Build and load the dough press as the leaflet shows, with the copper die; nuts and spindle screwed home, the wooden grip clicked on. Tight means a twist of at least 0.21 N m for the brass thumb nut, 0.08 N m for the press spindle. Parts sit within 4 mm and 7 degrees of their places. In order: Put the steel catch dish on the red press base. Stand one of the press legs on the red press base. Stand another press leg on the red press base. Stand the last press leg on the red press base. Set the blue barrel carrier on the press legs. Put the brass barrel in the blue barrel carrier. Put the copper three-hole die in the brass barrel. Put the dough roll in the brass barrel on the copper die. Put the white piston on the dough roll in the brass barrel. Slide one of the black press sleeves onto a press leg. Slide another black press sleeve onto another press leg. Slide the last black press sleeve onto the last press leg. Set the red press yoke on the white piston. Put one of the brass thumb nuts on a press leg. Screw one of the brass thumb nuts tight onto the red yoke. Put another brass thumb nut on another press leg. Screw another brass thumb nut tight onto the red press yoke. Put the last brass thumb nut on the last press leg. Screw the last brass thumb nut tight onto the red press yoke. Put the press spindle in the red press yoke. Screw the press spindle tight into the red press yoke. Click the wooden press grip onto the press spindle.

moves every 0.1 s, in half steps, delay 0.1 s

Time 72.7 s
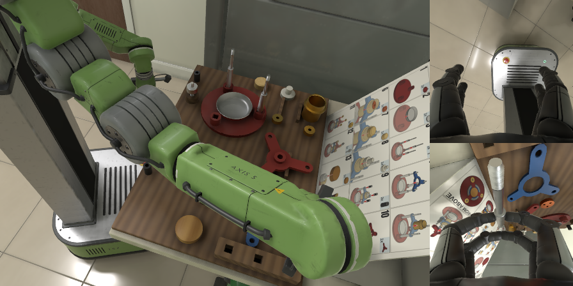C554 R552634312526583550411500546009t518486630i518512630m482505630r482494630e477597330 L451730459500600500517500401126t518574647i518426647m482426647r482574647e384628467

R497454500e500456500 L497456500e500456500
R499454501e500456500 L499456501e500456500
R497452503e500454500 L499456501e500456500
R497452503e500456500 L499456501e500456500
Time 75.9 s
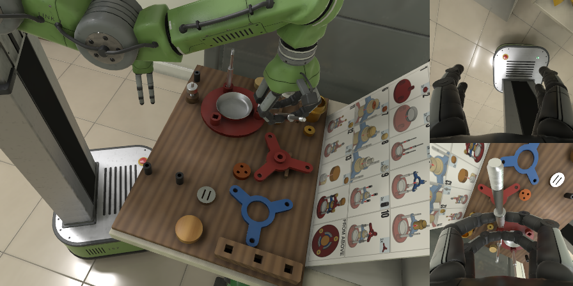C554 R542621357508600499403508477009t518486630i518512630m482505630r482494630e463581364 L451707459500600500517500401126t518574647i518426647m482426647r482574647e385604467

B471484473
B460478463
B457476460
B461479464
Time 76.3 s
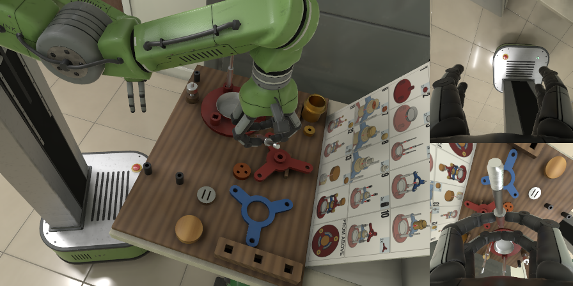C554 R522621334508600498401508487009t518486630i518512630m482505630r482494630e444581348 L442706445500600500507500400126t518574647i518426647m482426647r482574647e377604459

B472485475
B488493489
hold
hold
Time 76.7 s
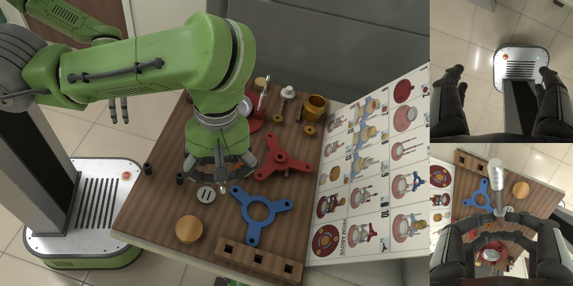C554 R510620322509600498401509491009t518486630i518512630m482505630r482494630e435581341 L435706437501600501503501400126t518574647i518426647m482426647r482574647e373604454

hold
Ri500486493
hold
hold
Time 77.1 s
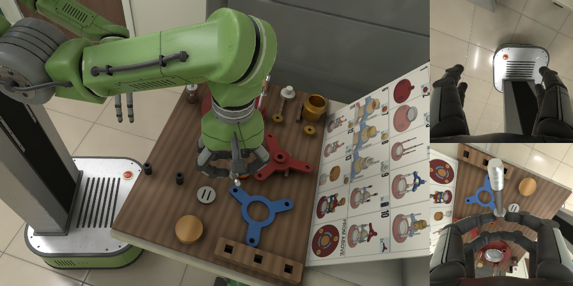C554 R514621325508600497401507491009t518486630i518512630m482505630r482494630e436581342 L438707439499600500503500400126t518574647i518426647m482426647r482574647e374604455

hold
hold
hold
R503500508497498500500
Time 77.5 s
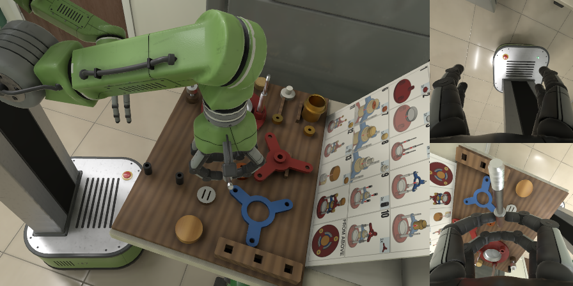C554 R512621324508600498401508491009t518486630i518511631m482505630r482494630e436581341 L437706438500600500503500400126t518574647i518426647m482426647r482574647e373604454

R497506524490490499500
R490512546482480499500
R486522574470468497500
R488528592463460493500
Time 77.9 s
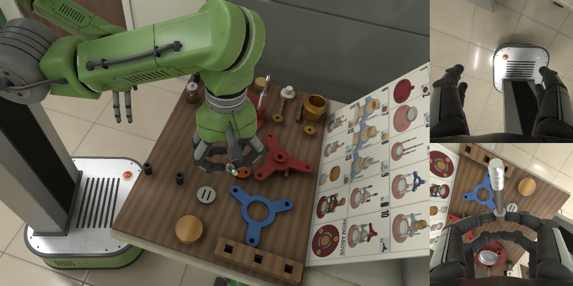C554 R513623330509599489402507481009t518486630i518511631m482505630r482494630e434582344 L437707438500600500503500400126t518574647i518426647m482426647r482574647e373604455

R488534604463454490500
R489534602463450487500
R487534600465448484500
R486534597470446480500
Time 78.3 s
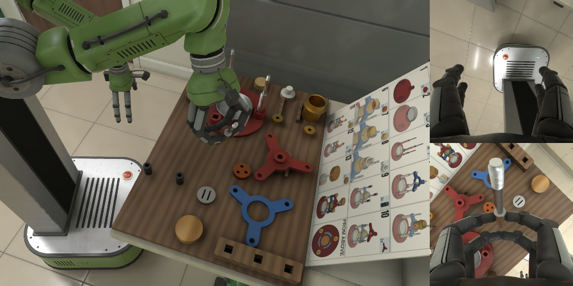C554 R511631353526590466417503444009t518486630i518511631m482505630r482494630e422590352 L437707438500600500503500400126t518574647i518426647m482426647r482574647e373604455

R486530597474444478500
R486526597478440477500
R485520595479438475500
R486518588484440477500
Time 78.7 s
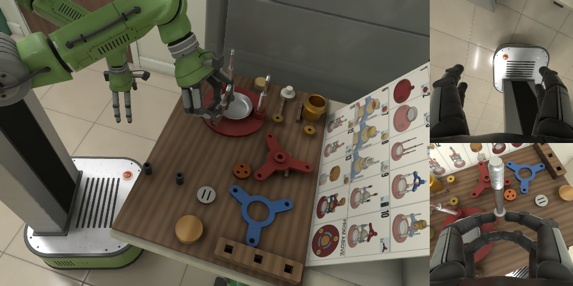C554 R509636373554578467448500415009t518486630i518511631m482505630r482494630e412595351 L437707438500600500503500400126t518574647i518426647m482426647r482574647e373604455

R491524563491456483500
R494530533497476492500
R499522510500490497500
R500508500501496499500
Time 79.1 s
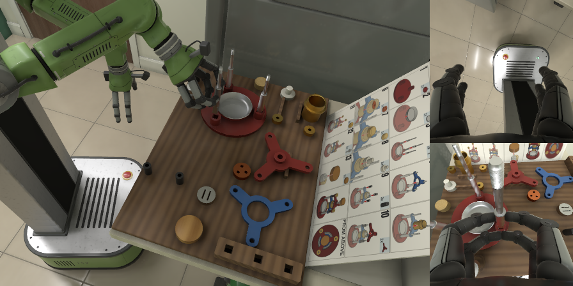C554 R508640383566571476467499406009t518486630i518511631m482505630r482494630e408597348 L437707438500600500503500400126t518574647i518426647m482426647r482574647e373604455

hold
hold
hold
hold
R499500499
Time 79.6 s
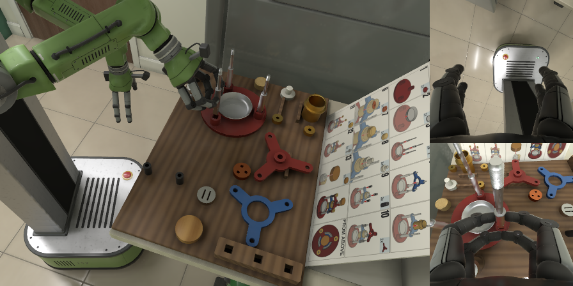C554 R509641383566571477468500405009t518486630i518511631m482505630r482494630e408598348 L437707438500600500503500400126t518574647i518426647m482426647r482574647e373604455

R500500497
R500500497
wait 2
R499506501499500499500
R497514503497498497500
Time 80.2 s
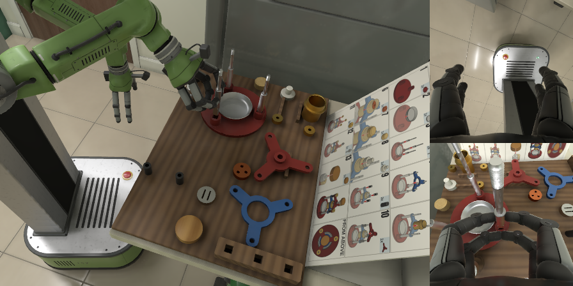C554 R509642382567571477468499405009t518486630i518511631m482505630r482494630e408598348 L437707438500600500503500400126t518574647i518426647m482426647r482574647e373604455

R496516502
R497514500
R500514500501500499500
R499518499
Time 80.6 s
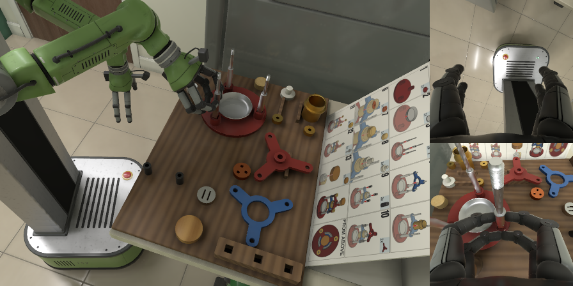C554 R509645383567570477469499405009t518486630i518511631m482505630r482494630e407598348 L437707438500600500503500400126t518574647i518426647m482426647r482574647e373604455

R499524499
R499524499
R499514499
hold
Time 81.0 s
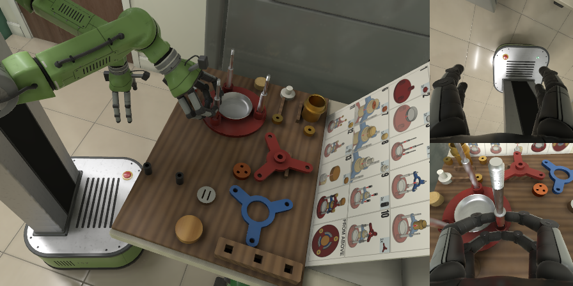C554 R509649383568570477468499405009t518486630i518511631m482505630r482494630e408599348 L437707438500600500503500400126t518574647i518426647m482426647r482574647e373604455

hold
Rt500507496i499489494m500490494r500509494
Rt500502498i500496498m500497498r500503498
R500500500t500499500i500501500m500501500r500499500
Rt500499500
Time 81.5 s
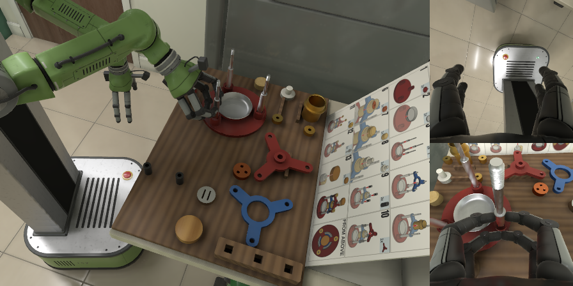C554 R509650383568570477469499405011t518485630i518512631m482506630r482494630e407599348 L437707438500600500503500400126t518574647i518426647m482426647r482574647e373604455

Rt500499500i500502500m500502500r500498500
R497496500t500498500i500502500m500502500r500498500
R486486503t500495500i500505500m500507500r500493500
R475474507t500490500i500510499m500515500r500486500
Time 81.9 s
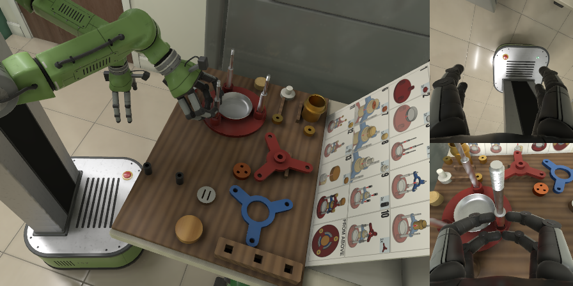C554 R508649383568570477469499405015t518483631i518514631m482508630r482491630e407599348 L437707438500600500503500400126t518574647i518426647m482426647r482574647e373604455

R466468507t500486500i500515500m500520501r500481501
R463464504500504500500t500485505i500517504m500521504r500479504
R450452495503512506500t500486510i500519511m500519510r500480511
R441440481507524510500t500482515i500518515m500515514r500485514
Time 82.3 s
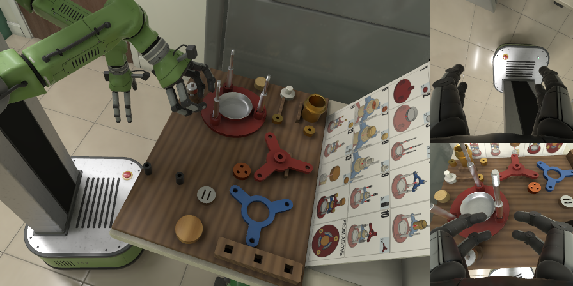C554 R501642384567570476467500406047t518467633i518530633m482529633r482471633e405598345 L437707438500600500503500400126t518574647i518426647m482426647r482574647e373604455

R451452444515538514500i500511510m500516512r500485512
R471472408519550518500t500494506i500508506
R494490383522558520500i500503502
R513502378523560519500
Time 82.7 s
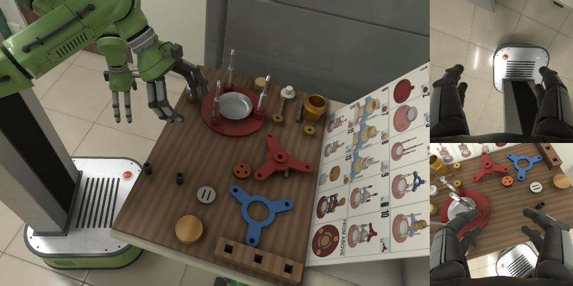C554 R492634371552580469442506419077t518453647i518546646m482547646r482454646e401594342 L437707438500600500503500400126t518574647i518426647m482426647r482574647e373604454

R540516384526562519500t500499499
R564524393529562516500
R584526404532562513500
R593528409532562513500
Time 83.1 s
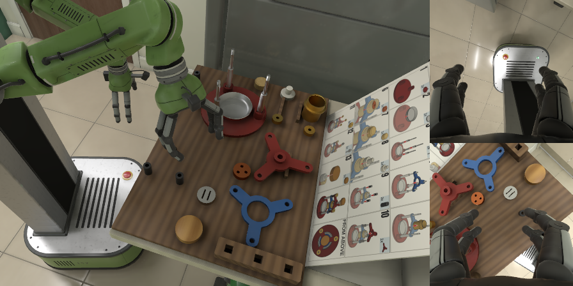C554 R501638348527591469413510452079t518453646i518547647m482548647r482453647e408594348 L437706438500600500503500400126t518574647i518426647m482426647r482574647e373604455

R596530412532560513500
R596530412533560512500
R593530412533560512500
R588528415531558510500
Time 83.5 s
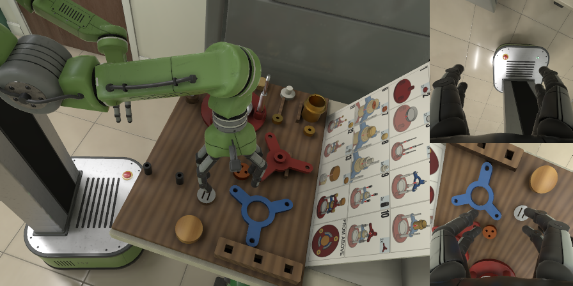C554 R519645330508598484400507495079t518453646i518547647m482548647r482453647e434592347 L437707438500600500503500400126t518574647i518426647m482426647r482574647e373604455

R568520430524546506500
R546512450517532502500
R522504474508516500500
R505498491
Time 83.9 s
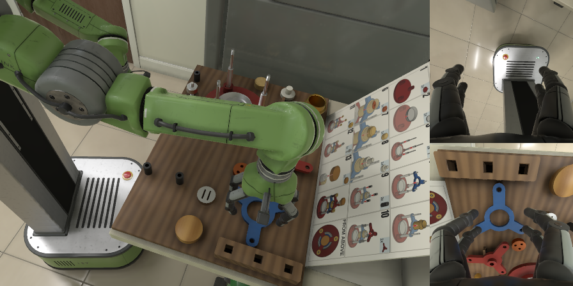C554 R532649318499600499403500525079t518453646i518547647m482548647r482453647e456585337 L437707438500600500503500400126t518574647i518426647m482426647r482574647e373604455

hold
hold
hold
hold
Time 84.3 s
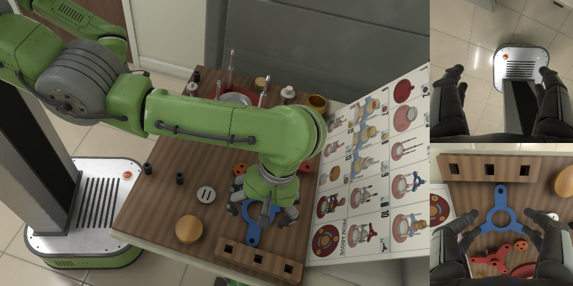C554 R532649318500600499403500525079t518453646i518547647m482548647r482453647e457584336 L437706438500600500503500400126t518574647i518426647m482426647r482574647e373604455

R500524500
R500546500
R497550500
R499536501501502499500
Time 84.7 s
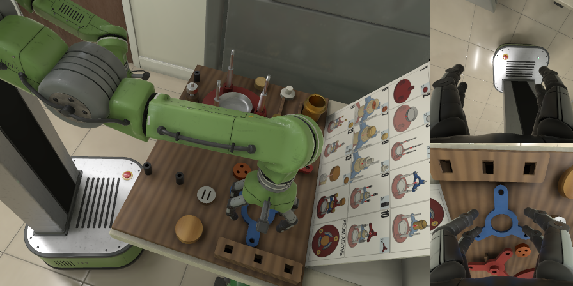C554 R533655318500600500403500525079t518453646i518547647m482548647r482453647e458585336 L437707438500600500503500400126t518574647i518426647m482426647r482574647e373604455

R499520501
R497506500500500500500
hold
hold
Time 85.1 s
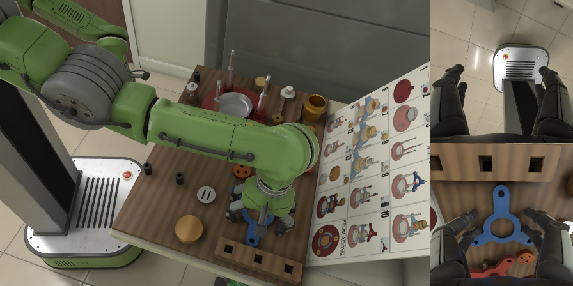C554 R533659318500600500403500526079t518453646i518548647m482548647r482453647e458586335 L437707438500600500503500400126t518574647i518426647m482426647r482574647e373604455

Rt500503500i500497500m500497500r500503500
Rt500505498i500495498m500495498r500505498
Rm500495498
Rt500505495i500495496m500494495r500506496
Rt500505494i500495493m500497497r500506493
